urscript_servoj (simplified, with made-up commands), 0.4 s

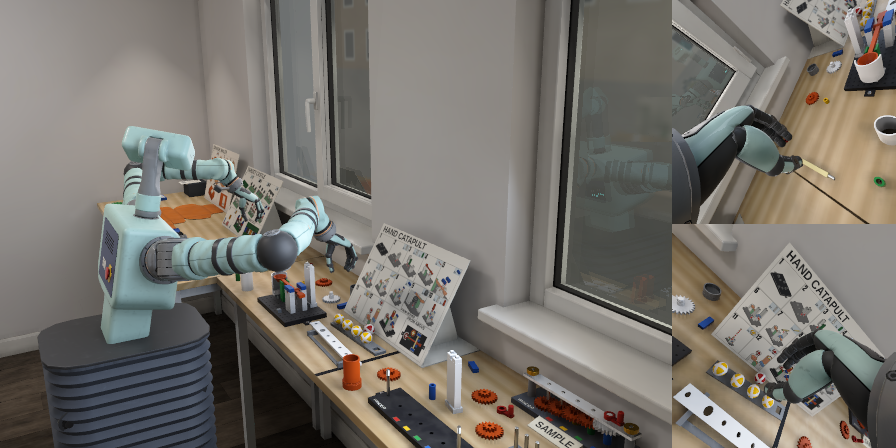R joints 93 83 -66 117 99 -86 88, 542 -243 205, -4 4 -100, 100 -3 -4, 32, tips 13 17 104, 17 61 105, 3 62 105. L joints 86 107 -67 112 126 -60 12, 499 354 217, 0 0 -100, -86 50 0, 25, tips 13 -21 105, 18 -58 105, 4 -58 105. Torso joints 167. Base. Camera -231 -1771 816, 43 86 -27, 89 -46 -3
right: servoj([1.6264, 1.4525, -1.1527, 2.0398, 1.7268, -1.4938, 1.5284])
right: rq_move(154)
right: set_thumb([0.013, 0.017, 0.104])
right: set_index([0.017, 0.061, 0.105])
right: set_middle([0.003, 0.062, 0.105])
left: servoj([1.5027, 1.8625, -1.1737, 1.9597, 2.1929, -1.0455, 0.2159])
left: rq_move(177)
left: set_thumb([0.013, -0.021, 0.105])
left: set_index([0.018, -0.058, 0.105])
left: set_middle([0.004, -0.058, 0.105])
set_torso([0.167])
set_base([0.000, 0.000, 0.0000])

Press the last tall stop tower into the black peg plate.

right: servoj([1.5024, 1.6668, -1.1052, 1.9555, 1.7805, -1.3284, 1.2273])
right: set_thumb([0.012, 0.017, 0.104])
left: servoj([1.5029, 1.8611, -1.1738, 1.9589, 2.1915, -1.0469, 0.2173])
left: rq_move(178)
